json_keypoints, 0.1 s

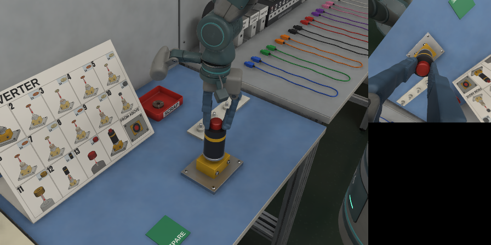R 514 -54 168, 3 1 -100, 98 19 3, 29. Base. Camera 334 632 748, 26 -73 -64, -94 -34 1
{"arm": {"points": [510.1, -55.1, 287.9, 489.5, -59.0, 167.3, 537.7, -49.8, 168.7]}, "base": [0.0, 0.0, 0.000]}

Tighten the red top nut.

{"arm": {"points": [508.9, -59.8, 286.7, 495.6, -55.7, 166.0, 531.0, -68.0, 167.5]}, "base": [0.2, -0.2, 0.000]}
